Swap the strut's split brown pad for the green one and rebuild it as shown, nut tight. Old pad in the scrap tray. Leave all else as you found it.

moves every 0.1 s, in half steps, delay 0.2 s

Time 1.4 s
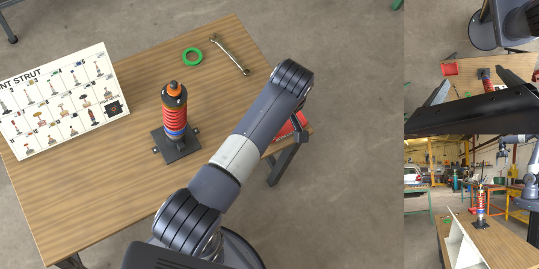C566 R552755367499600500422499437110e503696299

hold
B499496500
B497486500
B494472500
B492459500
B490450500
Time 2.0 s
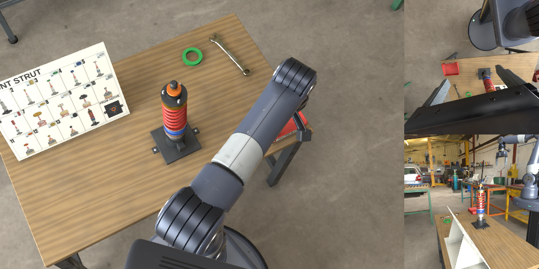C566 R559755370500600500422500437110e509696302

B488444500
B487440499
B488441499
B489448500
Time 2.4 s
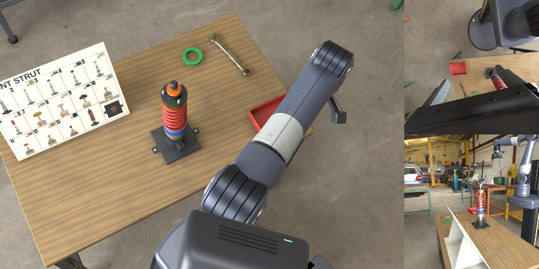C566 R580755380500600500422500437110e530696313

B490454500
B493466500
B496478500
hold
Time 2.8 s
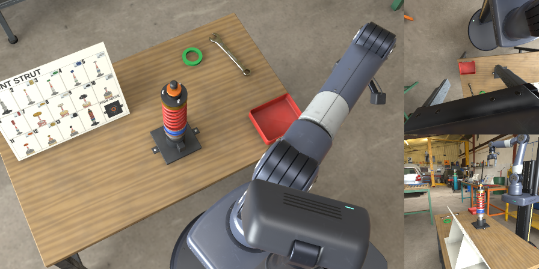C566 R598755390499600500422499438110e548696322

hold
hold
hold
hold
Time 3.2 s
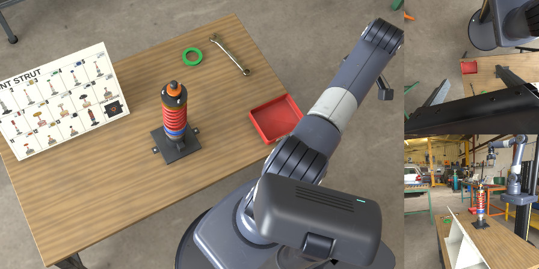C566 R599755391499600500422499438110e550696323

hold
hold
R483504505500500500460
R462508511500502500460
R431516520500502500460
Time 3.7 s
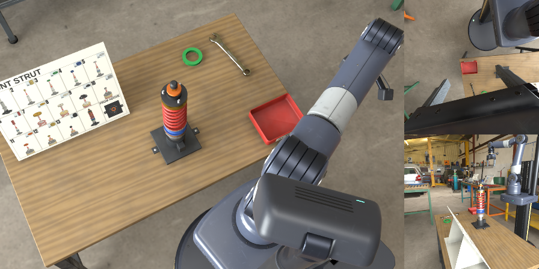C566 R599755391499600500422499438109e550696323

R406522528502502499460
R392528530502504499460
R388530531500504500468
R386532532
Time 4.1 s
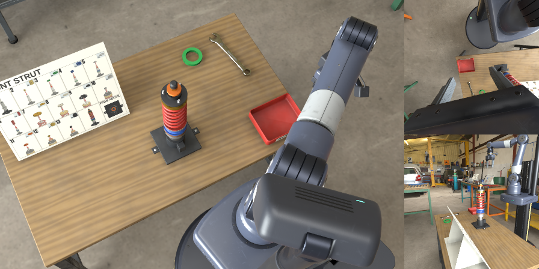C566 R583759395500600500421500439072e551696317

R385532534501502502500
R384532532
R388528531
R386526532
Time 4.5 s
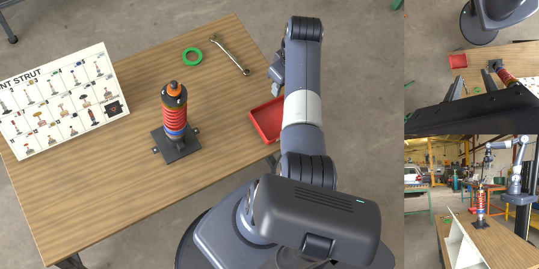C566 R558766402501600500420501441045e556696320

R383526535501502504500
R383526535
R385524534
R387522534
